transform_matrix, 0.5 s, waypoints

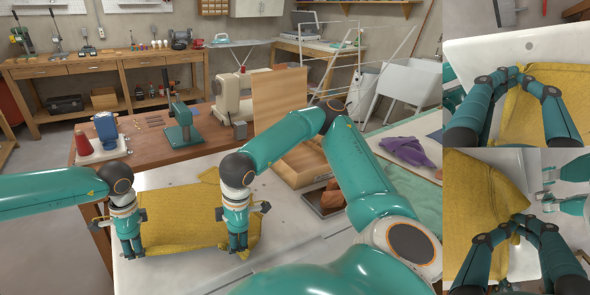R 321 -49 904, 1 -1 -100, -98 19 -1, 0, tips 0 -6 146, 12 5 147, -12 5 147. L 420 178 883, -1 0 -100, 99 -17 -1, 0, tips 0 7 145, 12 -4 147, -12 -4 147. Base. Camera -8 133 1424, 77 -35 -53, -41 -91 0
right matrix: -0.189 -0.982 0.007 0.321 -0.982 0.189 -0.005 -0.049 0.004 -0.008 -1.000 0.904; gripper: 0.000; thumb: 0.000 -0.006 0.146; index: 0.012 0.005 0.147; middle: -0.012 0.005 0.147
left matrix: 0.172 0.985 -0.006 0.420 0.985 -0.172 0.001 0.178 0.000 -0.006 -1.000 0.883; gripper: 0.000; thumb: 0.000 0.007 0.145; index: 0.012 -0.004 0.147; middle: -0.012 -0.004 0.147
base: 0.000 0.000 0.000

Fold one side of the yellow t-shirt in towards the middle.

right matrix: -0.189 -0.982 -0.005 0.322 -0.982 0.189 0.000 -0.049 0.001 0.004 -1.000 0.907; thumb: 0.000 0.018 0.132; index: 0.012 -0.014 0.137; middle: -0.012 -0.012 0.138
left matrix: 0.172 0.985 -0.011 0.421 0.985 -0.172 -0.001 0.178 -0.002 -0.011 -1.000 0.884; thumb: 0.000 -0.015 0.132; index: 0.012 0.014 0.137; middle: -0.012 0.014 0.137
